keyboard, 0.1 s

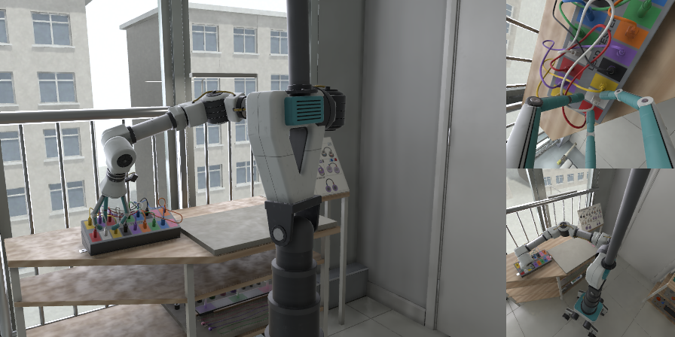R -498 438 1363, -34 87 36, 39 47 -79, 30, tips 0 -20 199, 22 13 200, -17 10 200. Base. Camera 533, 0 18 98, 100 1 0

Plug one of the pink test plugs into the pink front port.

> d12 r11 w1 k1 e2 l3 x7 thumb 0 3 -1 index -1 0 -1 middle 5 -3 -2
